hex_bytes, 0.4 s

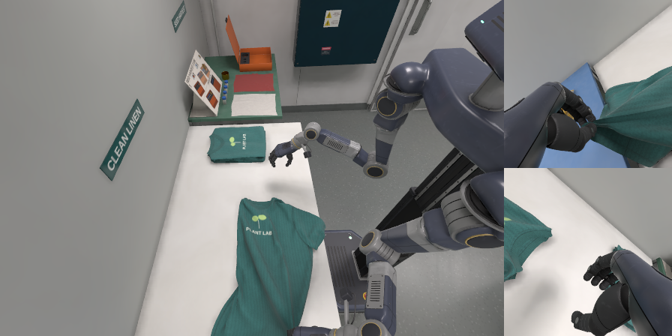R 100 878 720, -7 100 0, -100 -7 0, 49, tips 15 15 124, 21 79 125, 4 79 125, -13 79 122, -27 81 110. L 87 814 26, -23 97 0, 97 23 0, 0, tips 16 -45 122, 20 -60 126, 4 -57 125, -13 -53 122, -27 -54 109. Base. Camera 1030, -4 78 62, 100 5 0

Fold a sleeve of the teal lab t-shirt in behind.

8048017FF8008008007BB8008008008008008008008008008008008008008008007777EB7A98287FE803FFF800800800800800800800800800800800800800800800800800800
